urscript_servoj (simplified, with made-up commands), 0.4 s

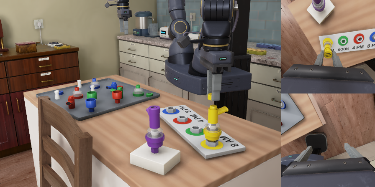R joints 11 -1 9 109 -21 73 4, 351 -293 237, 0 0 -100, 0 -100 0, 110. L joints 59 35 0 46 -10 81 -68, 324 718 165, 0 0 -100, -16 -99 0, 28. Torso joints 534. Base. Camera 707 1430 421, -24 -92 -30, -97 26 -3
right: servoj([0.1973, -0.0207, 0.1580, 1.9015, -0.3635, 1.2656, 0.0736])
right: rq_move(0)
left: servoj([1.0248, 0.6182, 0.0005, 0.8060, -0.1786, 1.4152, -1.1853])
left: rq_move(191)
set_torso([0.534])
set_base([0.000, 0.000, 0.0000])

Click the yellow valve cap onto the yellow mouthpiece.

right: servoj([0.1970, -0.0207, 0.1583, 1.9016, -0.3642, 1.2657, 0.0744])
left: servoj([1.0364, 0.6424, 0.0007, 0.7885, -0.1758, 1.4109, -1.2000])
left: rq_move(213)
set_base([0.000, 0.000, -0.0001])
